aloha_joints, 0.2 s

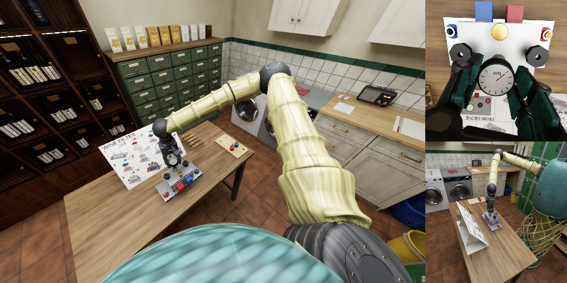R joints 105 28 62 112 95 66 -107, 652 -15 189, 0 0 -100, -10 99 0, 47. Torso joints 820. Base. Camera 126 -31 811, 66 -27 -70, -38 -92 0
[1.830, 0.495, 1.082, 1.951, 1.654, 1.155, -1.861, 0.42, 0.820, 0.000, 0.000, 0.000]

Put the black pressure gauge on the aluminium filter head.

[1.826, 0.490, 1.082, 1.953, 1.650, 1.150, -1.853, 0.33, 0.820, 0.000, 0.000, 0.000]
